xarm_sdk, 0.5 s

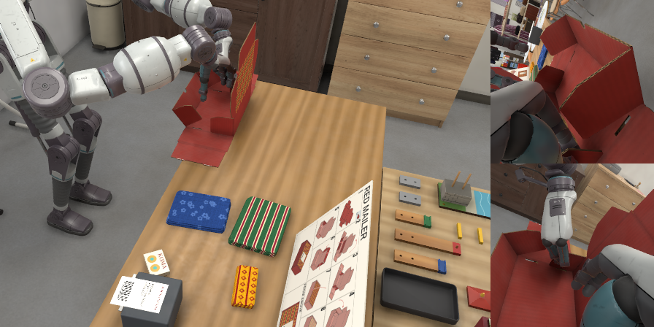R 691 -61 139, 1 0 -100, 36 93 0, 102, tips 21 -3 153, 30 119 155, 6 119 154. L 711 127 51, 56 0 -83, 0 100 -1, 0, tips 15 -46 152, 26 -62 154, 7 -63 152. Base. Camera 1075 -1407 1050, -14 73 -66, 97 25 8
right.set_servo_cartesian([690.9, -60.8, 138.8, 180.0, 0.7, 159.1])
right.set_gripper_position(730)
right.move_thumb(21.0, -3.3, 153.1)
right.move_index(29.6, 119.1, 154.5)
right.move_middle(6.0, 119.3, 154.5)
left.set_servo_cartesian([711.4, 126.6, 51.0, -179.5, 34.0, -179.5])
left.set_gripper_position(0)
left.move_thumb(15.4, -45.5, 151.7)
left.move_index(25.8, -62.5, 154.3)
left.move_middle(6.8, -63.3, 152.1)
base.move(0.0, 0.0, 0.0)

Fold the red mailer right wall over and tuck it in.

right.set_servo_cartesian([645.7, -102.5, 146.5, 180.0, -0.1, 126.6])
right.move_thumb(21.1, -3.3, 153.2)
right.move_index(29.7, 119.4, 154.5)
right.move_middle(6.0, 120.2, 154.5)
left.set_servo_cartesian([712.6, 126.6, 31.6, -179.8, 32.8, -179.9])
left.move_thumb(25.0, -72.9, 141.1)
left.move_index(29.0, -42.9, 145.8)
left.move_middle(6.5, -59.1, 149.6)
base.move(0.0, -0.1, 0.0)
